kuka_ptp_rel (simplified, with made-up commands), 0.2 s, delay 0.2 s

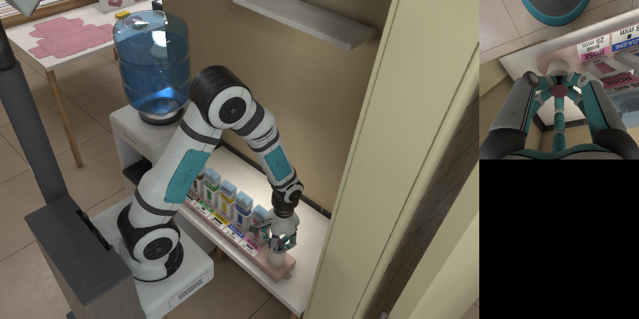R joints 13 25 130 0 25 -34, 438 -89 131, 0 0 -100, 93 36 0, 23, tips 0 -20 146, 19 -7 146, 12 16 147, -11 16 146, -19 -6 146. Torso joints 785. Base. Camera -191 -551 1185, 51 53 -68, 74 -68 3

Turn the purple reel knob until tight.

PTP_REL {A1 0.09, A2 0.21, A3 -0.12, A4 -0.09, A5 -0.01, A6 22.68}
GRIP(8.8)
SET_index({index_x 0.6, index_y 1.3, index_z -0.1})
SET_ring({ring_x -0.1, ring_y -1.1, ring_z 0.0})
SET_little({little_x 0.1, little_y -1.0, little_z -0.2})
